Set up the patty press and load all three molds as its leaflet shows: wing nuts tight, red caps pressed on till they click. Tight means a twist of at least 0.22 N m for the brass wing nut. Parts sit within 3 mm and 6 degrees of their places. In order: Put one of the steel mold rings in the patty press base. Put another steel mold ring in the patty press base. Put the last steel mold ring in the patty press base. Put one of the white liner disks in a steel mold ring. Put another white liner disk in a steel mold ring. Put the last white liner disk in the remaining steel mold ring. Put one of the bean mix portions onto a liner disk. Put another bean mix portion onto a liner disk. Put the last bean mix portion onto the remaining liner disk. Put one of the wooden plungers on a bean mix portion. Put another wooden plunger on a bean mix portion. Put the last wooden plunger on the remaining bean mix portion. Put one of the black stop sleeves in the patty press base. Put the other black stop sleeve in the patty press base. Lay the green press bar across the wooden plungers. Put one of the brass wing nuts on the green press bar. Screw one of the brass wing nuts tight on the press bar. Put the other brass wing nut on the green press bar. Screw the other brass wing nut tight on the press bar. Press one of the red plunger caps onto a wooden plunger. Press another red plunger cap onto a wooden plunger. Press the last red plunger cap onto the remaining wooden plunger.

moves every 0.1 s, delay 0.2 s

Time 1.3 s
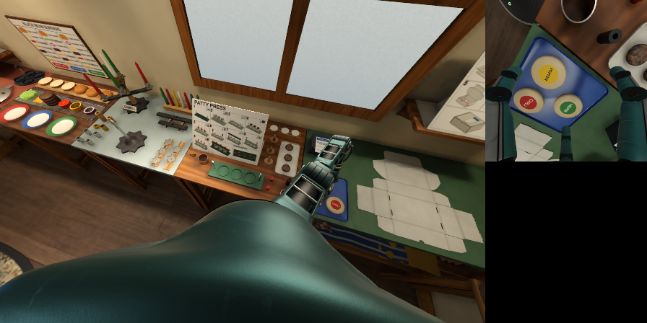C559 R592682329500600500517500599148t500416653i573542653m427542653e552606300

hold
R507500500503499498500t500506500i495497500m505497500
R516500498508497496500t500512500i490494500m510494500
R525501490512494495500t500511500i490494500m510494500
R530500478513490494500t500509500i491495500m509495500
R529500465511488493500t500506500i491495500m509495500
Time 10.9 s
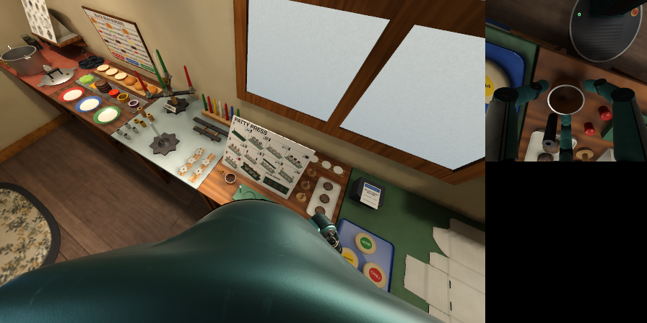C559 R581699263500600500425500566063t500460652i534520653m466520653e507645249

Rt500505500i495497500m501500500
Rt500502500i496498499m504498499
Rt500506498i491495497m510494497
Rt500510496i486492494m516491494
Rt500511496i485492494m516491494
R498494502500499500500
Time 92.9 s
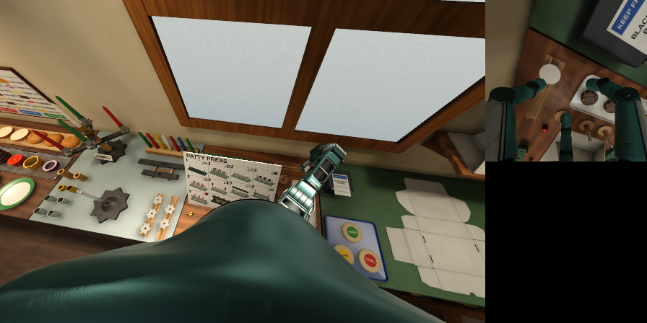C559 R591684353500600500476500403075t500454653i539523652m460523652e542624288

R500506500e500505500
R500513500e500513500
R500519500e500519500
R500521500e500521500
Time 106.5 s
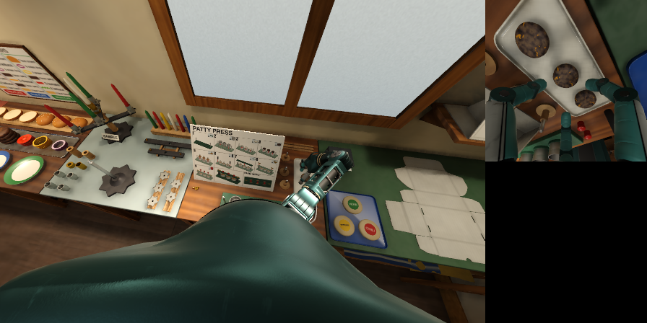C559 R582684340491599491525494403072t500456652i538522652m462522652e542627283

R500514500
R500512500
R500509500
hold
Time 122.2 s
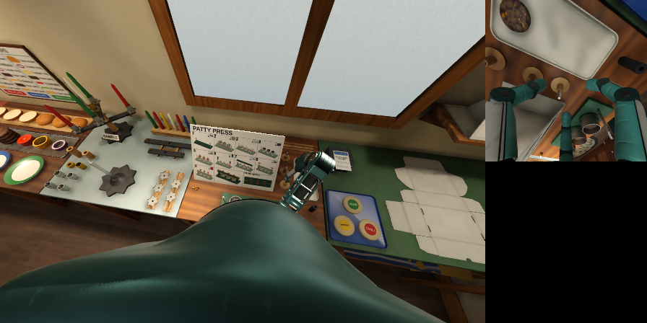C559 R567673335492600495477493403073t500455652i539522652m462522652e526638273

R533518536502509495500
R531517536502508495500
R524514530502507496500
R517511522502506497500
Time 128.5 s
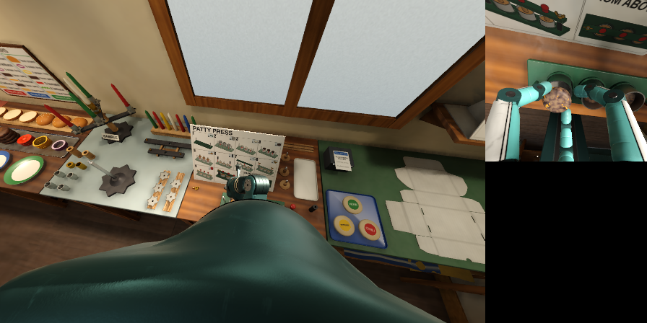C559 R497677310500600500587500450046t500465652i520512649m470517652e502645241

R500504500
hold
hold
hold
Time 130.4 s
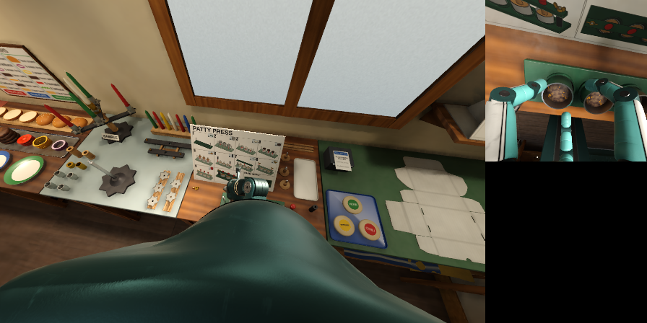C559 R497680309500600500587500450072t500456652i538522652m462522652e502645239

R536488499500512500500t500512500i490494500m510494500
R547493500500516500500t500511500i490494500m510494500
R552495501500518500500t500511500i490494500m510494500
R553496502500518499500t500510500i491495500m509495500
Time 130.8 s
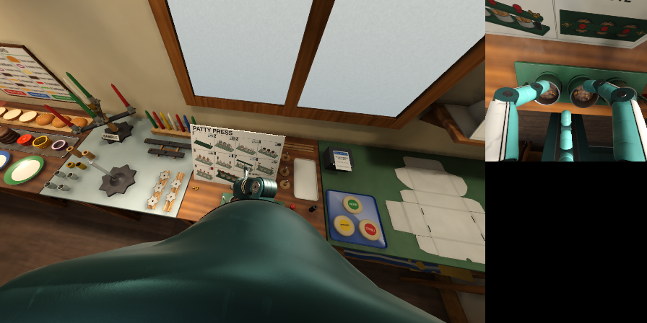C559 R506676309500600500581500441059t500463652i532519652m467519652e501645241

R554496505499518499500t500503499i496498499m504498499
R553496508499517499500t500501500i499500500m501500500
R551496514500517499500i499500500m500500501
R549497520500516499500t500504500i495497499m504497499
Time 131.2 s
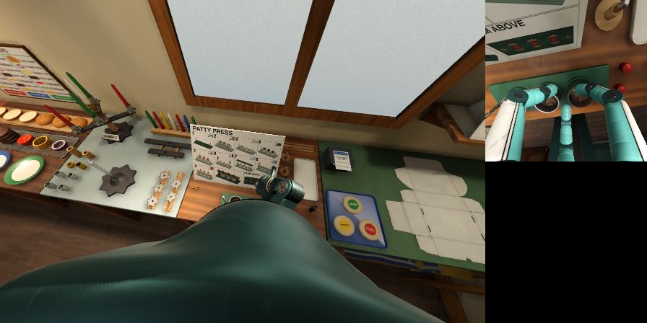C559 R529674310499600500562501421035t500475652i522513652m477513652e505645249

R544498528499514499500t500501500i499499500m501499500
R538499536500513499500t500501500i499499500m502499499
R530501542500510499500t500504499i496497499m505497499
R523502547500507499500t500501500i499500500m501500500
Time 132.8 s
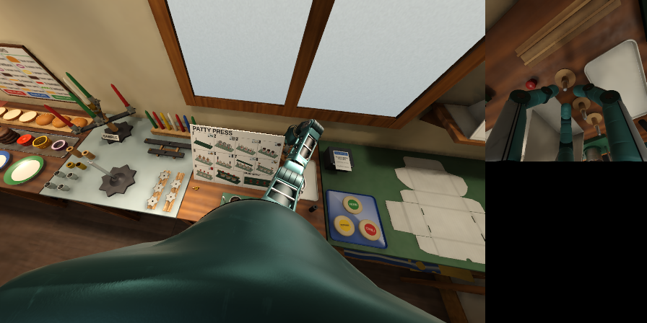C559 R563676375499600499531499405029t500477652i519511652m480511652e535616302

hold
hold
hold
hold
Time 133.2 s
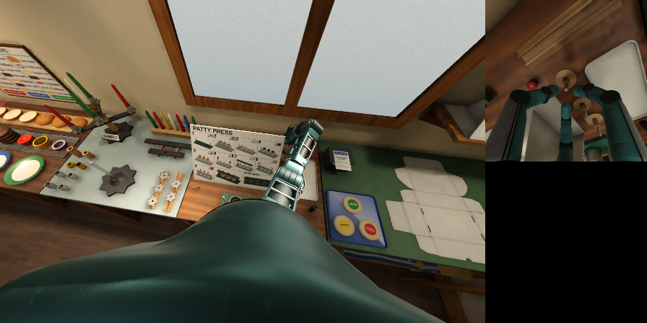C559 R563676376500600499531500405029t500477652i519511652m480511652e535617302

R500506500
R500513501
R500517501
R500519500
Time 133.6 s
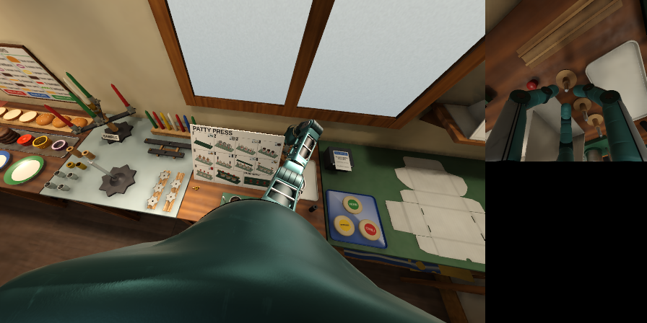C559 R563677376500600499531500405029t500477652i519511652m480511652e535617302

R500519500
R500517500
R500513500
R500510500
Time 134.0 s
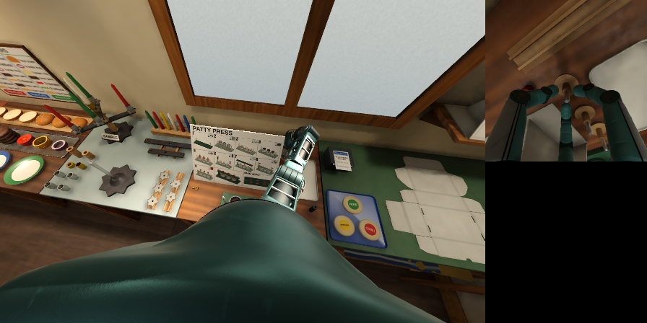C559 R563686376500600499531499405029t500477652i519511652m480511652e536615304

R501505500501500499500
hold
R500500500500500500500
hold
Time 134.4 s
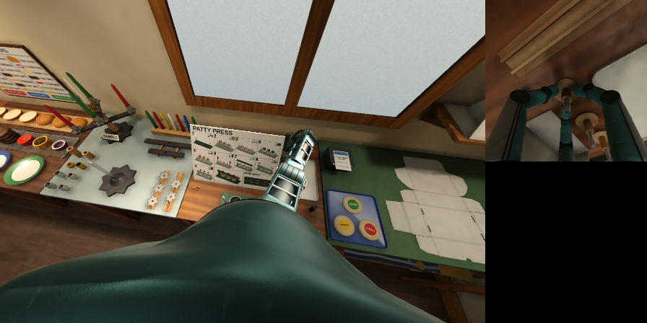C559 R563689376500600500531500405029t500477652i519511652m480511652e536614304

R500500500
Rt500503500i498499500m502499500
Rt500505500i496498500m504498500
Rt500505500
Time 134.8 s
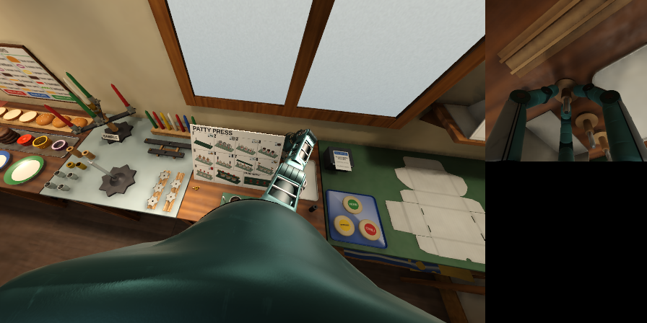C559 R563690376500600500531500405029t500477652i519511652m480511652e536614304

Rt500505500i496498500m504498500
Rt500505500i496498500m504498500
Rt500505500i496498500m504498500
Rt500505500i496498500m504498500
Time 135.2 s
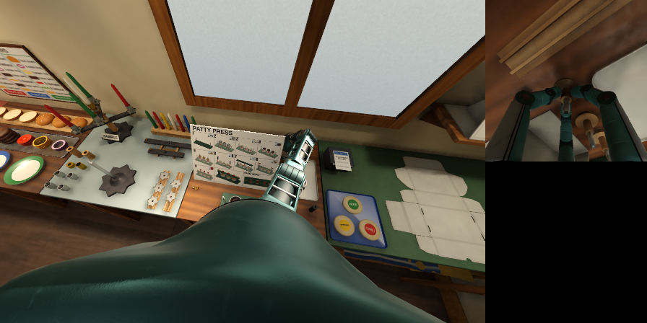C559 R563690376500600500531500405017t500484653i515509652m485509652e536614304

Rt500502499i498499499m503498499
Rt500506496i492496495m508495495
Rt500510494i487493492m513493492
R500498499t500511494i487492492m514492492
R500488495
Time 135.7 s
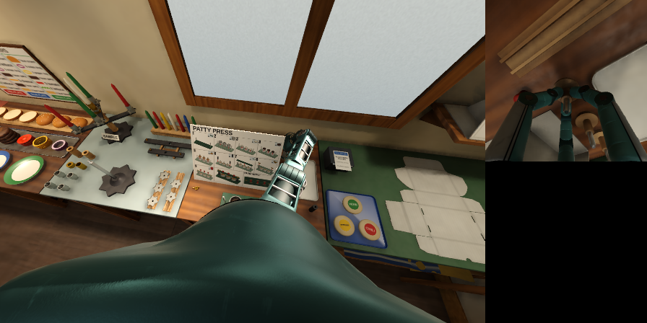C559 R563689376500600500531500405014t500486653i513508652m486508653e536614304

R500476488500501500500
R500468478500503500500
R500465469500504500500
R499470461499505500500
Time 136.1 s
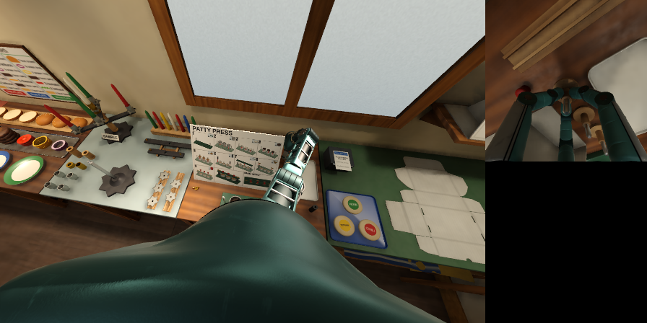C559 R563684373500600500531500405013t500487652i513507652m486508652e535619300

R498478455499505501500
R497488451499505501500
R496495449499505500500
R492499448
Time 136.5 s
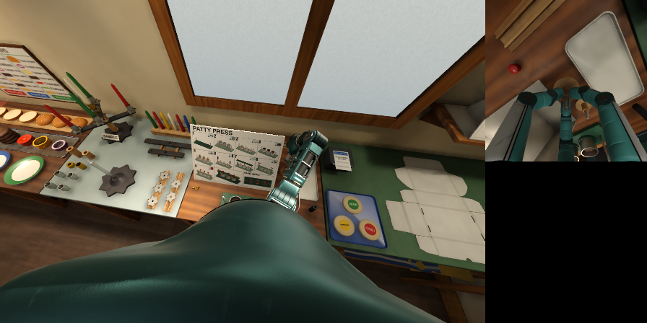C559 R562670354500600501523501403013t500487652i513507652m486508652e529633283

R488499448499502501500
R483499450499501501500
R477500453499498500500
R469501458499495500500
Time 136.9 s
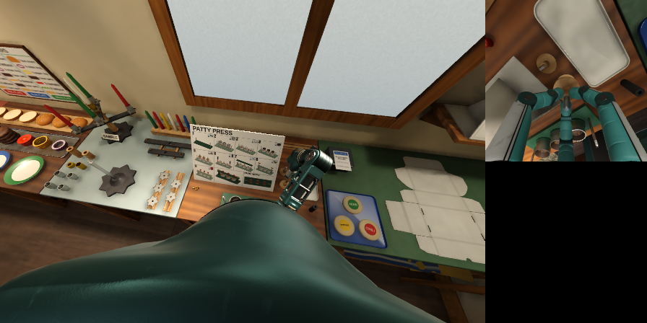C559 R559669334500600501519501402013t500487652i513507652m486508652e523639271

R463502464499492501500
R457502471499489501500
R453503478499487500500
R449503485499485500500
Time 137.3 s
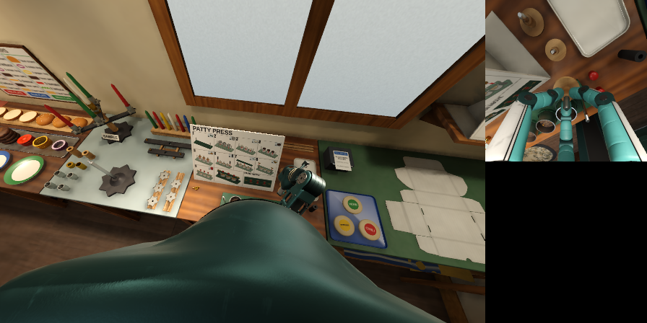C559 R544669314500600501527501404013t500487652i513507652m486508652e508645253

R448503490499484501500
R448503494499483501500
R448503497500483501500
R449503499500483501500
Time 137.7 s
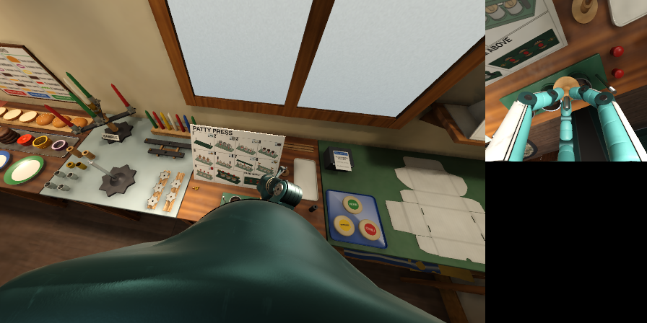C559 R525670308501600500546500411013t500487652i513507652m486508652e501645244

R450503500500483501500
R458503501500486501500
R468503501500490501500
R482502502500494502500
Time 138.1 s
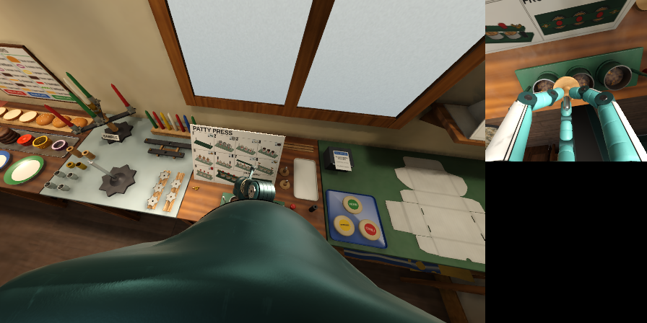C559 R502672307501600500567499426013t500487652i513507652m486508652e501644237

hold
hold
R500500500t500509496i488494494m514492492
hold
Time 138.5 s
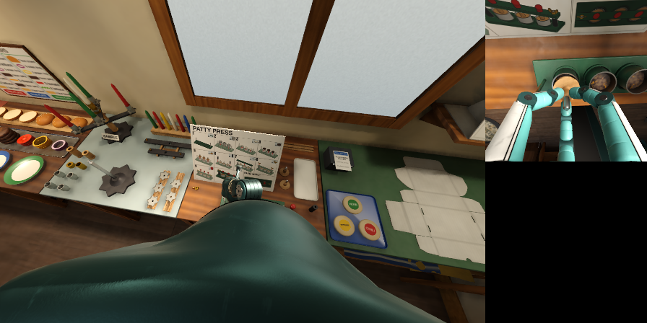C559 R493672308500600500575500433013t500487652i513507652m486508652e503644237

hold
hold
R499506501
R499512501499500500500
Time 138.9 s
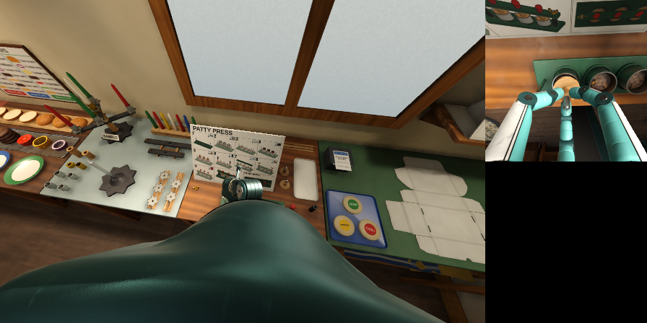C559 R493672308500600500574500433013t500487652i513507652m486508652e503644237

R499511501
R500508501
R501505501
R501503501
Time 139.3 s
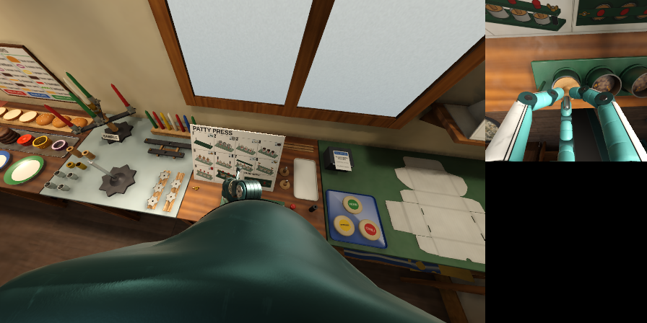C559 R493676308500600499574499433013t500487652i513507652m486508652e503644236

Ri487494494
R500501500i487494494
Ri487494494
Ri488494494
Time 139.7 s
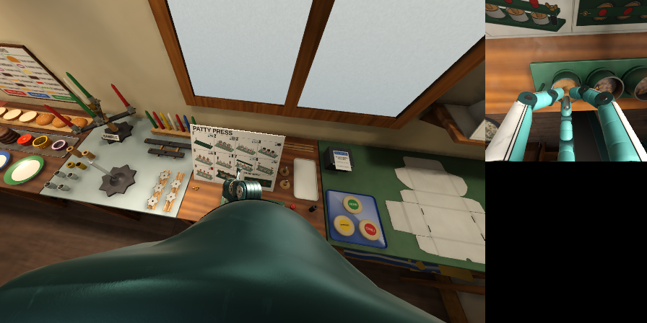C559 R493678308500600499574499433013t500487652i513507652m486508652e503644236

Ri488494493
Ri487494493
Rt500507497i490496495m511494494
Rt500502499i497499499m504498498
Rt500499500i501500500m499500500
Rt500499500i501501500
Rt500498500i502501500m499501500
Rt500498500i502501500m498501500
Rt500493500i505503500m495503500
Rt500493500i505503500m495503500
Rm497502500
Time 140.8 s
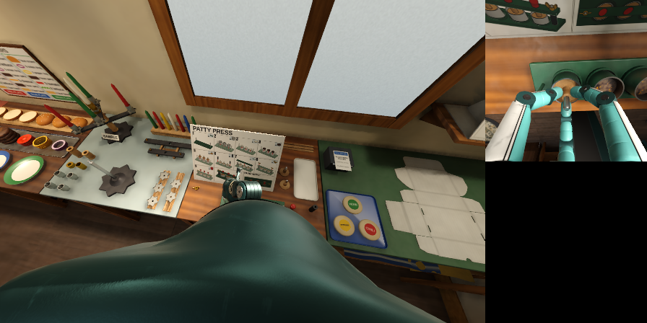C559 R493678308500600499574499433018t500484652i515509652m484509652e503644236

hold
hold
hold
R500498500
R500492500e500492500
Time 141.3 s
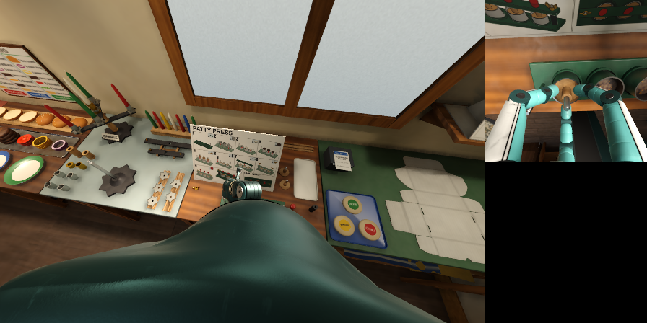C559 R493678308500600499574499433030t500477652i520511652m480512652e503644236

R500484500e500483499
R500478500e500479500
R500474500e500480502
R500475501e500480502
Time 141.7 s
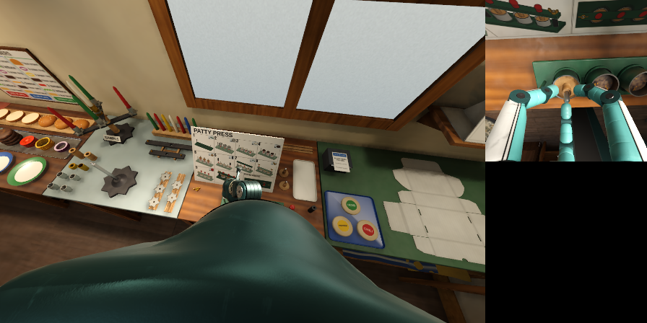C559 R493677308500600499574500433030t500477652i520511652m480512652e503645236

R500479500e500480500
R500481500e500480499
R500480500e500480499
R500481500e500479499
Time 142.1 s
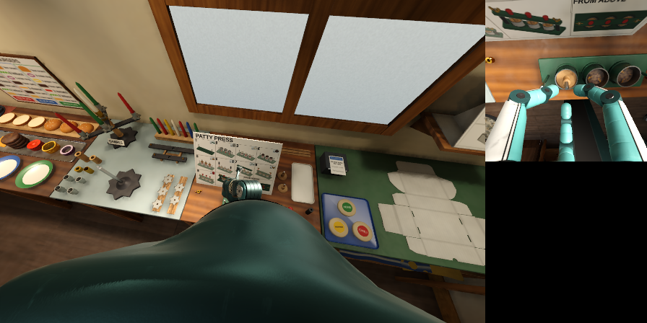C559 R493676308500600499574500433030t500477652i520511652m480512652e503644236

R500487500e500479496
R500494500
R500499500
hold
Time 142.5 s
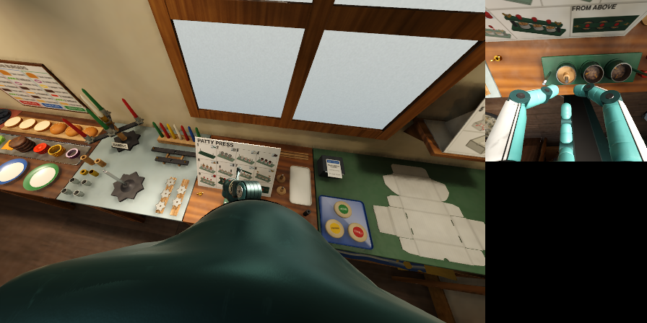C559 R493678308500600499574499433030t500477652i520511652m480512652e503645236

hold
hold
R514501497500504501500
R529504493499508501500
R541507490498511501500
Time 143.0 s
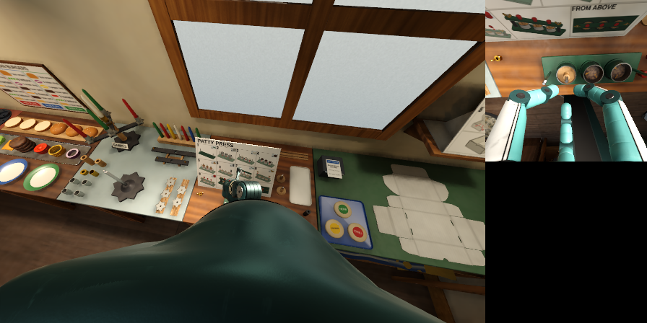C559 R493678308500600499574499433030t500477652i520511652m480512652e503644235

R549508489497513501500
R554508492497514501500
R555509496497514500500
R554509501496513500500
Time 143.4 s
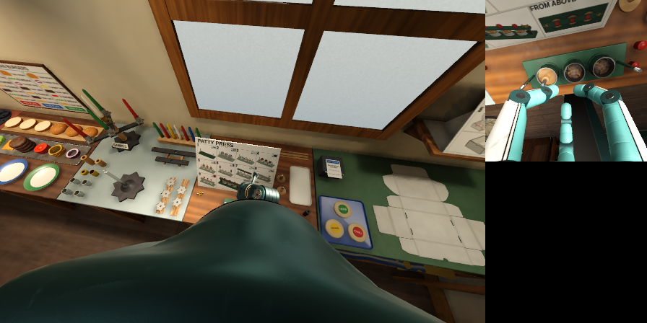C559 R510681304497600497563500422030t500477652i520511652m480512652e498644235

R554509508496512500500
R551510518497511500500
R546511528498509500500
R538511537499506499500
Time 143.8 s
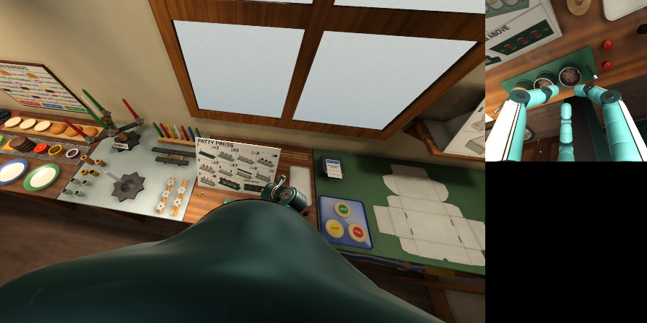C559 R536685306494600493544496410030t500477652i520511652m480512652e506645250

R531512543499504499500
R523513548
R519513550
R515512551501499499500
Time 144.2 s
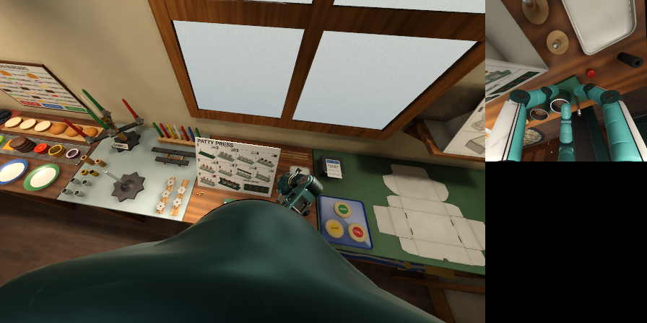C559 R551690320492599491537494407030t500477652i520511652m480512652e517643261

R512512550
R509511541502499499500
R506509530
R502504517
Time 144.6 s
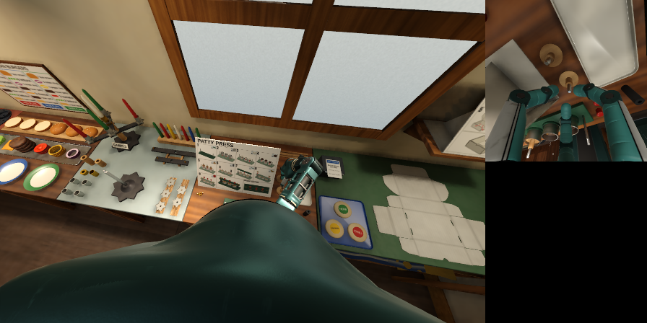C559 R558696341493599490537494407030t500477652i520511652m480512652e528635279

R499500506501499500500
R499500500
hold
hold
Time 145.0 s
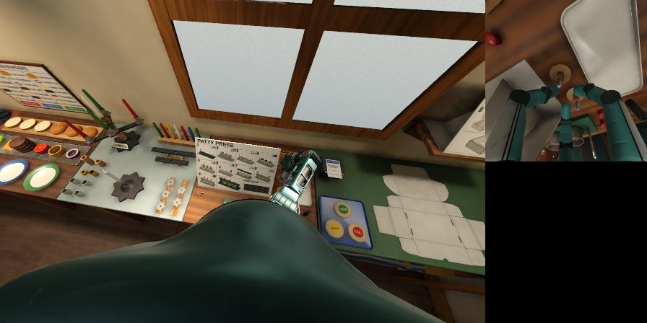C559 R560698350493599491538495408030t500477652i520511652m480512652e532630286

hold
R498502505
R496505508
R496510508
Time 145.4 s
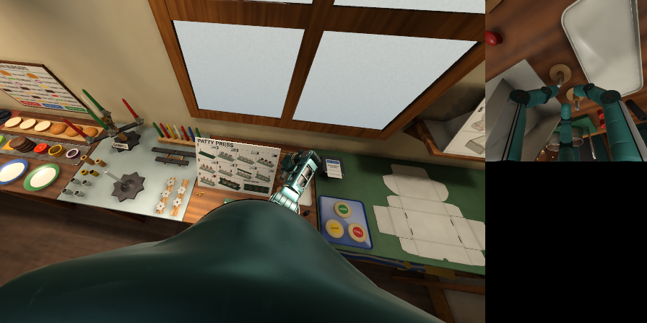C559 R560698349493599492538495408030t500477652i520511652m480512652e532630286

R497514505
R498516503
R499518501
R500517500
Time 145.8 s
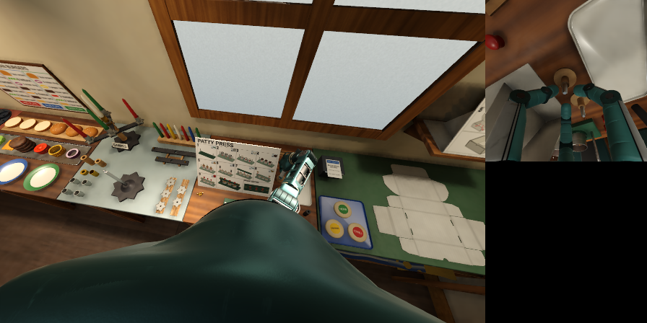C559 R558703353493599491538495408030t500477652i520511652m480512652e533628289

R501513501
R500511500
R500508500
R500504500
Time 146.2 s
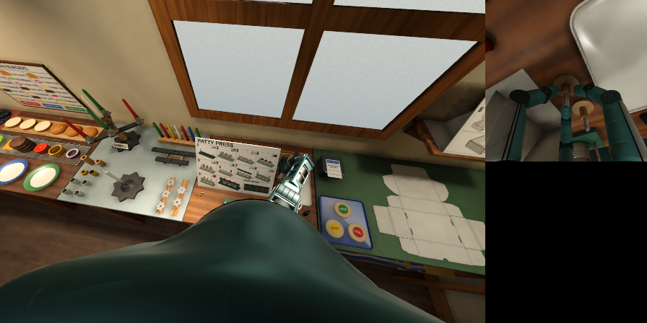C559 R558710353493599491538495408030t500477652i520511652m480512652e535625292

hold
hold
Rt500502500i498499500m502499500
Rt500504500i496498500m504498500
Rt500504500m504498500
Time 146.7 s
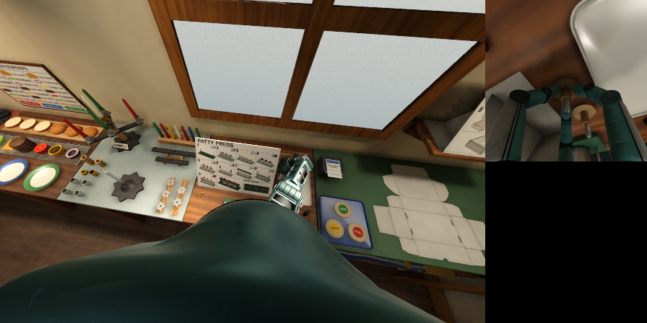C559 R558712353493599492538495408030t500477652i520511652m480512652e535625293

Rt500504500i496498500m504497500
Rt500504500i496498500m504497500
Rt500504500i496498500m504497500
Rt500504500i496498500m505497500
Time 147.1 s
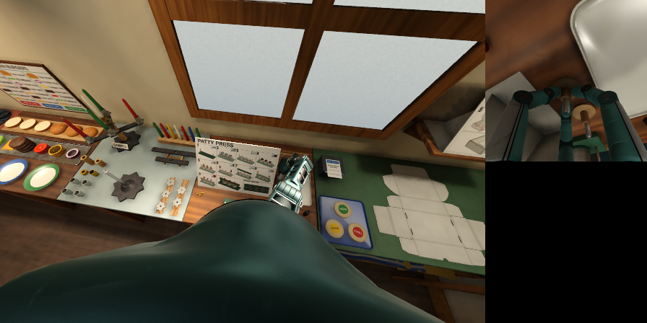C559 R558712353493599492538495408020t500482652i516509652m484509653e535625293

Rt500501500i499499500m501499500
Rt500504498i494497497m506496497
Rt500508496i489494494m511493493
R500500500t500511494i486492491m514492491
R500492500t500510495i487492492
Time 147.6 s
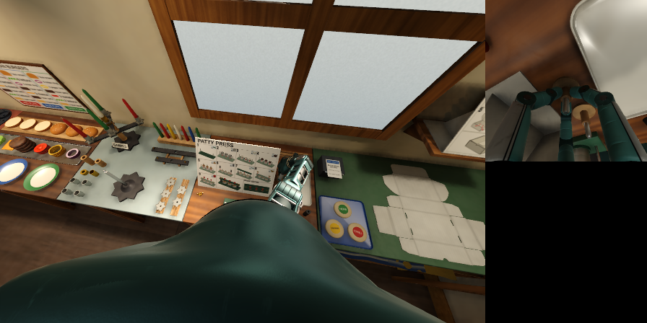C559 R558712353493599492538495408015t500484652i513508653m487508653e535625293

R501483498
R502476495i488493493
R503473493
R504475493
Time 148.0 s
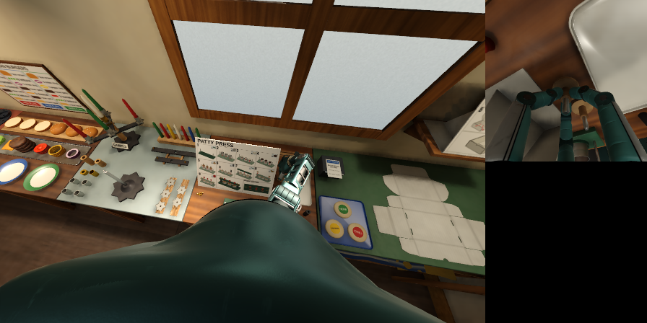C559 R559707352493599492538495408013t500485652i513507652m487507652e533627290

R503479492
R500482485500497500500
R497484476500494500500
R494484465499492500500
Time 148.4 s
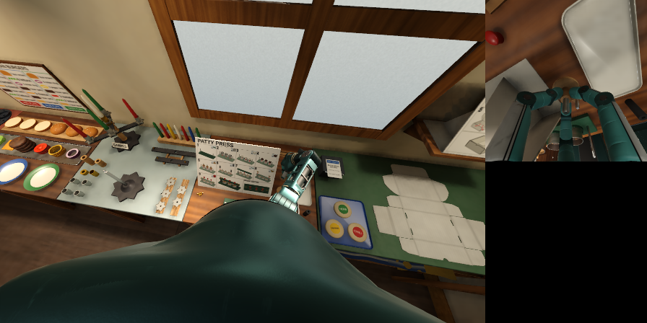C559 R560695347494599492540495408013t500485652i513507652m487507652e530632283

R491483457499491500500
R487484455499489500500
R483486455499488500500
R478487457499488501500
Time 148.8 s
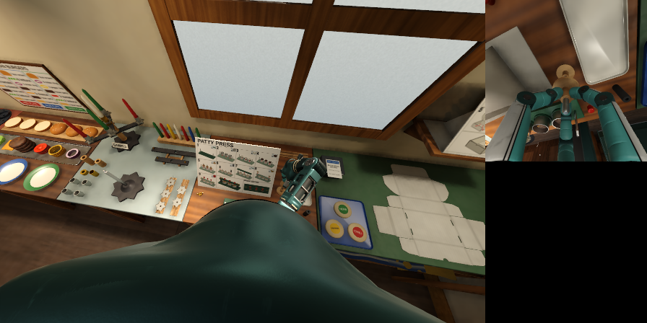C559 R557689332495600492550495413013t500485652i513507652m488507652e526637274

R472489460499488501500
R468491463499488500500
R465496466499489501500
R468511473499490501500
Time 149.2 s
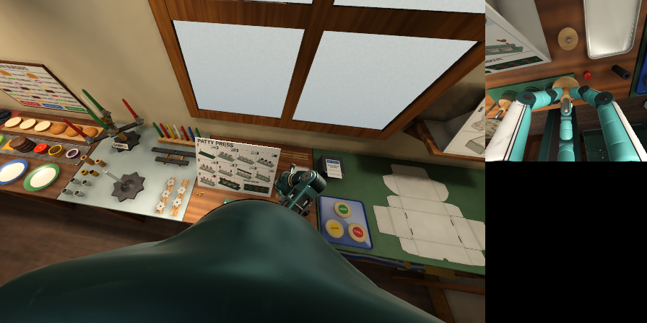C559 R546683314497600491565495424013t500485652i513507652m488507652e517643261

R474526480499492501500
R483529487499495501500
R489524492500497500500
R495513497
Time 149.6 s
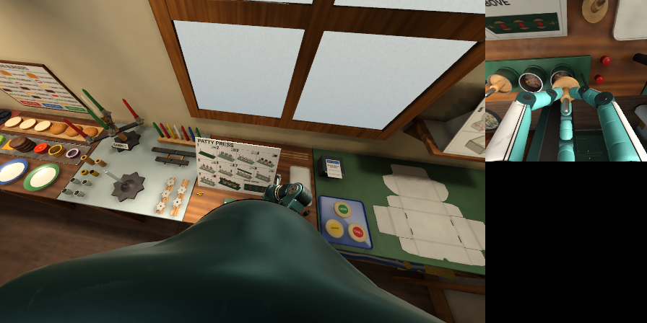C559 R534690303498599490574495433013t500485652i513507652m488507652e506645250

R499505499
hold
hold
R500499500
